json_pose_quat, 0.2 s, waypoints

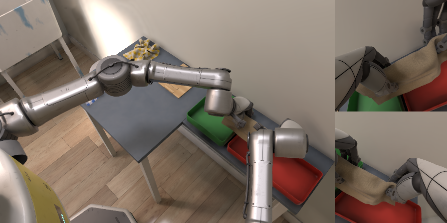R 821 -229 156, -2 17 -99, 99 17 1, 0, tips 18 48 132, 24 64 136, 7 63 135, -11 58 132. L 800 -104 126, 5 -16 -99, -98 -17 -2, 18, tips 16 -33 134, 25 -67 136, 6 -66 135, -11 -67 132. Base. Camera 322 -382 968, 28 49 -83, 80 -59 -7
{"right": {"position": [0.821, -0.229, 0.156], "rotation": [0.064, -0.643, -0.761, -0.057], "gripper": 0.000, "thumb": [0.018, 0.048, 0.132], "index": [0.024, 0.064, 0.136], "middle": [0.007, 0.063, 0.135], "ring": [-0.011, 0.058, 0.132]}, "left": {"position": [0.800, -0.104, 0.126], "rotation": [0.047, 0.763, -0.641, 0.071], "gripper": 0.018, "thumb": [0.016, -0.033, 0.134], "index": [0.025, -0.067, 0.136], "middle": [0.006, -0.066, 0.135], "ring": [-0.011, -0.067, 0.132]}, "base": [0.000, 0.000, 0.000]}

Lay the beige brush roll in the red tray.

{"right": {"position": [0.820, -0.229, 0.156], "thumb": [0.019, 0.062, 0.125], "index": [0.023, 0.051, 0.131], "middle": [0.006, 0.057, 0.132]}, "left": {"position": [0.799, -0.104, 0.127], "gripper": 0.003, "thumb": [0.016, -0.036, 0.134], "index": [0.025, -0.064, 0.135], "middle": [0.006, -0.065, 0.135], "ring": [-0.011, -0.067, 0.131]}, "base": [0.001, -0.004, -0.002]}
